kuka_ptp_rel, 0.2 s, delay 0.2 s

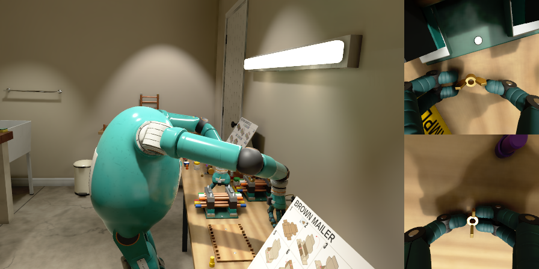R joints 79 54 -83 81 87 -70 135, 518 -236 -1, 0 0 -100, 0 -100 0, 10, tips 0 -14 129, 12 12 130, -12 13 130. L joints 84 40 -90 109 -104 72 -119, 371 63 1, -1 0 -100, -89 46 1, 36, tips 0 27 129, 12 -26 131, -12 -26 131. Torso joints 477. Base. Camera -98 -1307 607, 25 95 -19, 97 -25 3

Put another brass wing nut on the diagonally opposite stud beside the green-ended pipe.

R: GRIP(0.0)
R: SET_thumb({thumb_x 0.0, thumb_y 4.1, thumb_z -1.3})
R: SET_index({index_x 0.0, index_y -2.6, index_z -1.1})
R: SET_middle({middle_x 0.0, middle_y -2.4, middle_z -1.1})
L: GRIP(36.0)
